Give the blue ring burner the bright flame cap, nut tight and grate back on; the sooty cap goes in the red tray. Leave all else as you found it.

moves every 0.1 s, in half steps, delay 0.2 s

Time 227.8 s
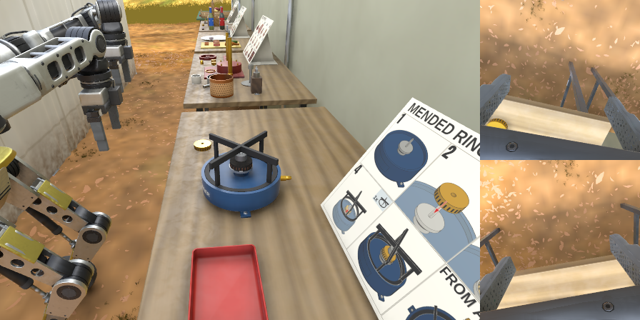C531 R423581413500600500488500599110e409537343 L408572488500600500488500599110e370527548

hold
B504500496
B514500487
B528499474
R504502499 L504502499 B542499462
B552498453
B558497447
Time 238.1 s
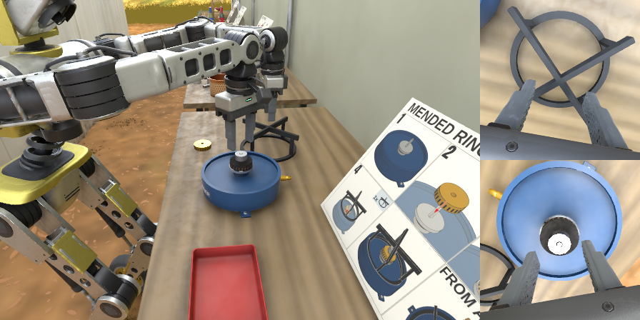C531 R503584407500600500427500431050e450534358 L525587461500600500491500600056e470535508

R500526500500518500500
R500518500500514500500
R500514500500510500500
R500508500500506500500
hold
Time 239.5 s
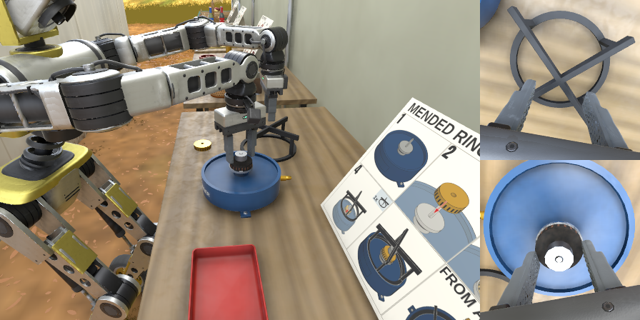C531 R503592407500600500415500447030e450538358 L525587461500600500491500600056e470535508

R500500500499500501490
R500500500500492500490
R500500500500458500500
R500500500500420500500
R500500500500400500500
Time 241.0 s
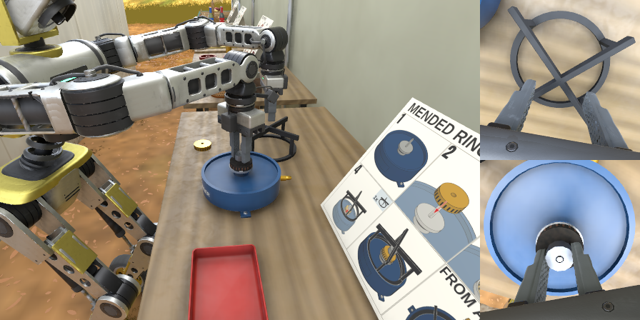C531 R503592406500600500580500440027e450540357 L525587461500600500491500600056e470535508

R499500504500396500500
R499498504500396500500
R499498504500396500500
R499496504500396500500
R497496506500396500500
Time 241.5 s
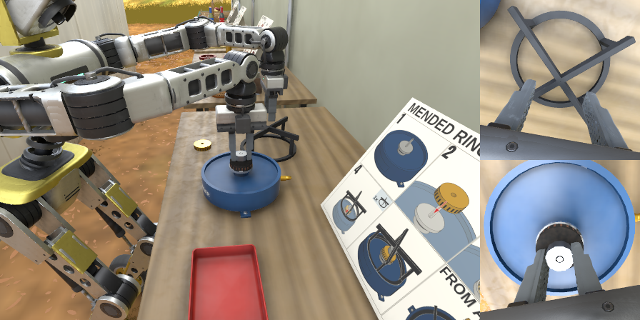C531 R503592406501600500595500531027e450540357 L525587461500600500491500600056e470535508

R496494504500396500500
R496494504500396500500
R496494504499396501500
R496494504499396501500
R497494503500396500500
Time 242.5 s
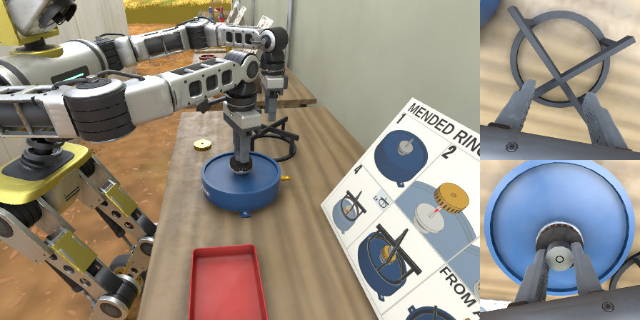C531 R503592407500600501456500590027e450541358 L525587461500600500491500600056e470535508

R496494501499516501514
R496496501499536501500
R496498501500568500500
R499502499500596500500
R501504499500610500500
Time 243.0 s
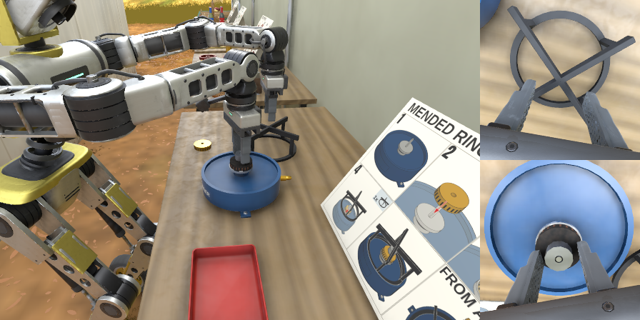C531 R503591407500600500473500596041e450541358 L525587461500600500491500600056e470535508

R500502500500612500500
R500502500500614500500
R500500500500614500500
R500500500500612500500
R500500500500612500500
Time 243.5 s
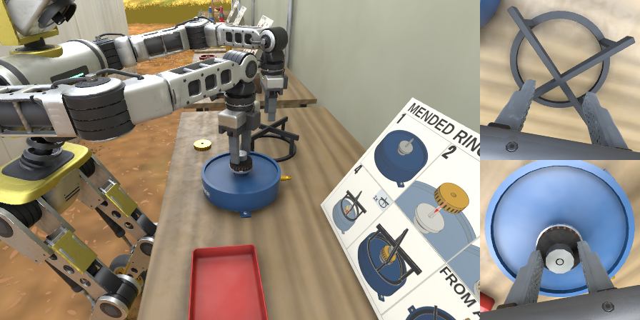C531 R503592407500600500568500573041e450541358 L525587461500600500491500600056e470535508

R500500500500612500500
R500498500500612500500
R500498500500612500500
R500500500500612500500
R500500500500612500500
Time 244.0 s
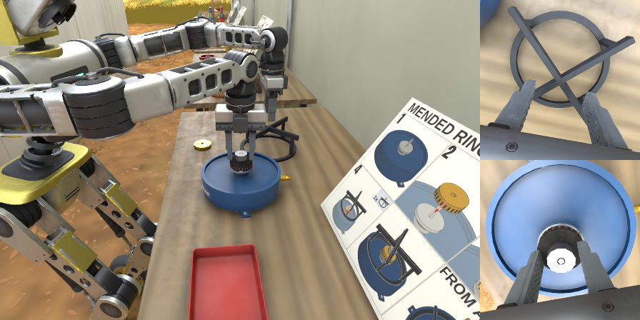C531 R503592407500600500598500479041e450540358 L525587461500600500491500600056e470535508

R500500500499612499500
R500500500499614499500
R500500500500614500500
R500500500500612500500e499488501
R500500500500612500500
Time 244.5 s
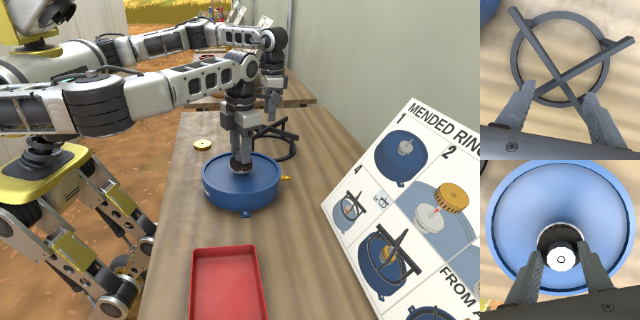C531 R503592407500600500530500405041e450540358 L525587461500600500491500600056e470535508

R500500500500612500500
R500500500500612500500
R500500500500612500500
R500500500500612500500
R500500500500612500500
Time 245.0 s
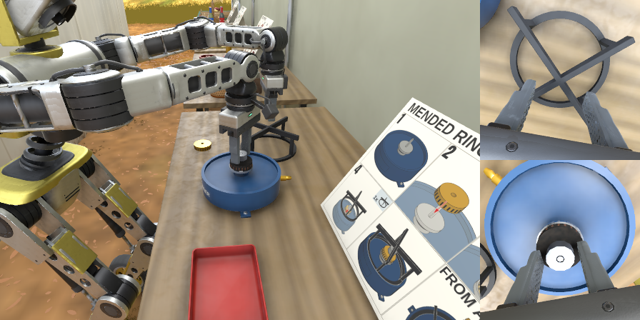C531 R503592407500600500433500426041e450538358 L525587461500600500491500600056e470535508

R500500500500614500500
R500500500500614500500
R500500500500604500500
R500500500500566500500
hold
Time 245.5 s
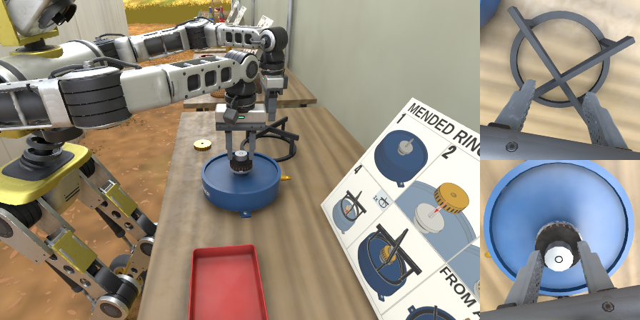C531 R503592407500600501402500521041e450536358 L525587461500600500491500600056e470535508

hold
hold
R500500500499484501460
R500500500499464501500
R499500501500432500500
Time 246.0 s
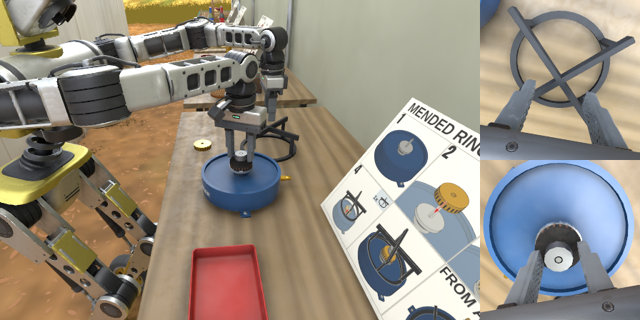C531 R503592407500600500407500538040e450536358 L525587461500600500491500600056e470535508

R499500501500404500500
R499500501501390501500
R499500501501386501500
R499500501500386500500
R499500501500388500500
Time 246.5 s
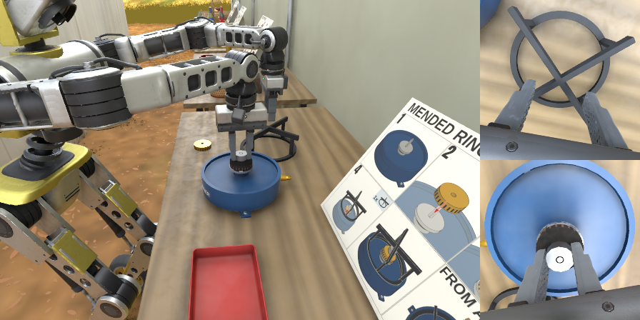C531 R503592407500600500407500463027e450537358 L525587461500600500491500600056e470535508

R499500501501388501500
R499500501501388501500
R499500501500388500500
R499500501499388501500
R499500501499386501500
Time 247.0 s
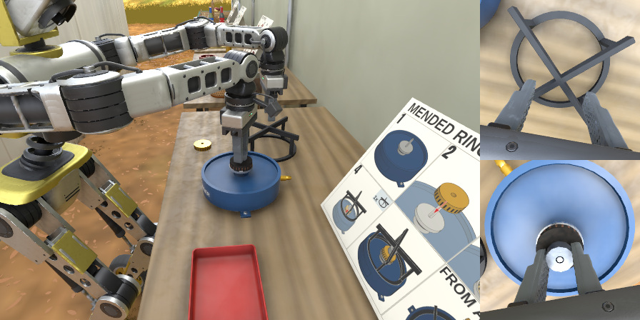C531 R503592407500600500485500401027e450539358 L525587461500600500491500600056e470535508

R499500501499386501500
R499500501499388501500
R499500501499388501500
R500500503499386501500
R500500503499386501500
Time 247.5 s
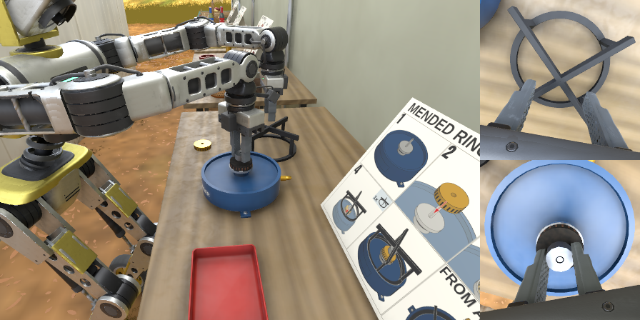C531 R503592407500600500578500438027e450540357 L525587461500600500491500600056e470535508

R500498503500388500500
R497498503500388500500
R497496503500388500500
R497496503500386500500
R497494503500386500500
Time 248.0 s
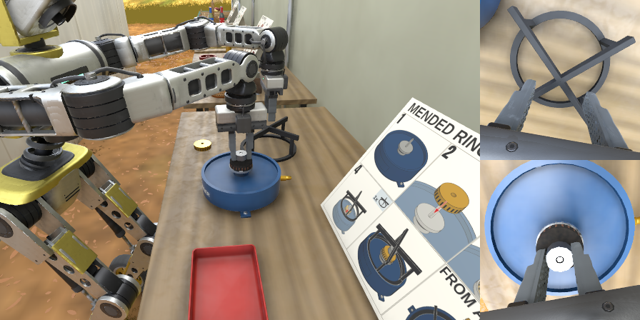C531 R503592407501600500593499536027e450540357 L525587461500600500491500600056e470535508

R497494503500388500500
R497494503500388500500
R497494503500386500500
R497494503500386500500
R497494503500396500500
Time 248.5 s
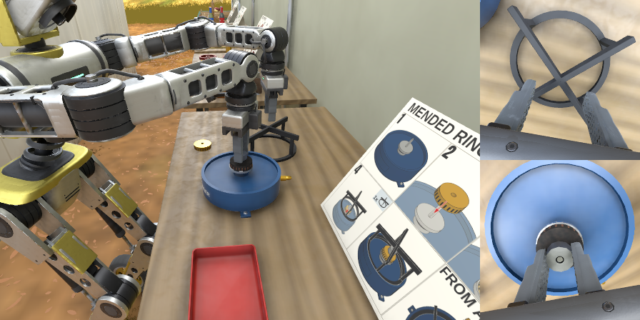C531 R503592407500600500515499599027e450541357 L525587461500600500491500600056e470535508

R497494503500434500500
hold
R499494501500496500500
hold
hold
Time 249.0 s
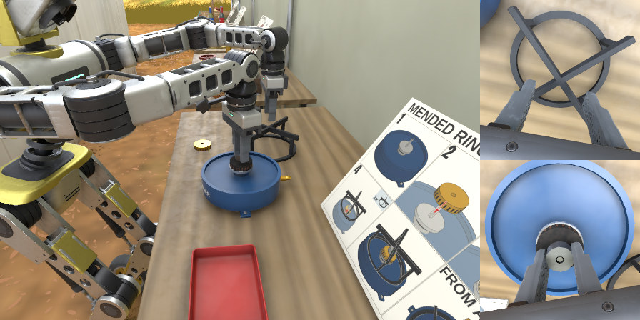C531 R503592407500600501456500590027e450541358 L525587461500600500491500600056e470535508

R499494501500516500514
R499496501500536500500
R497500500499568501500
R499504499499598501500
R501502499500610500500
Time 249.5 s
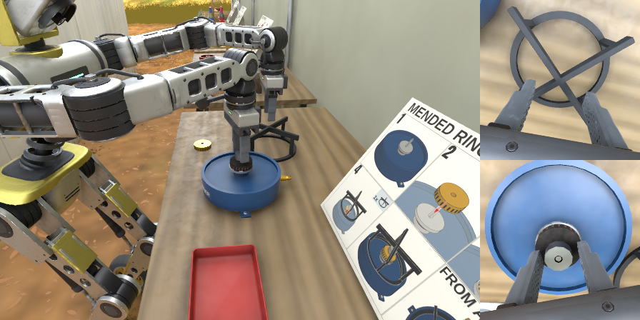C531 R503591407500600500481500598041e450541358 L525587461500600500491500600056e470535508

R500502500499612499500
R500502500500614500500
R500500500500612500500
R501498499500612500500
R500500500500612500500
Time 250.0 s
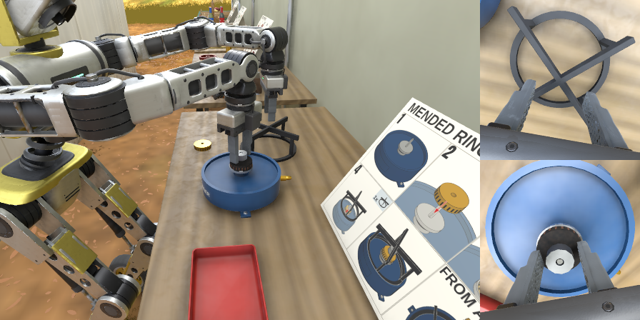C531 R503592407500600500575500566041e450541358 L525587461500600500491500600056e470535508

R500500500500612500500
R500500500499612499500
R500500500499614499500
R500500500500614500500
R500500500500612500500
